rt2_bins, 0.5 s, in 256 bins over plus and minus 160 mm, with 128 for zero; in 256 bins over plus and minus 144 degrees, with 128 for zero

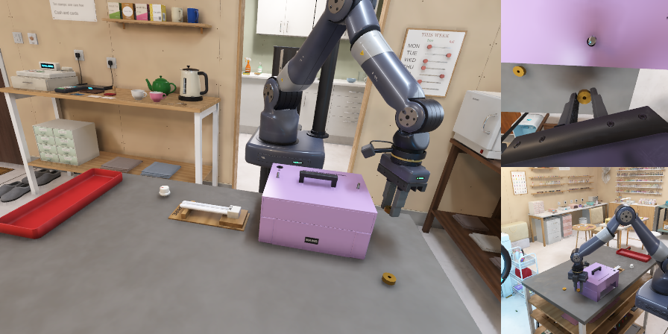R 450 320 956, -1 -1 -100, -94 -34 1, 25. Base. Camera 1094 84 1290, -91 -16 -39, -20 98 6

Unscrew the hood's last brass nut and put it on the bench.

0 128 132 80 128 128 114 211 128 128 128
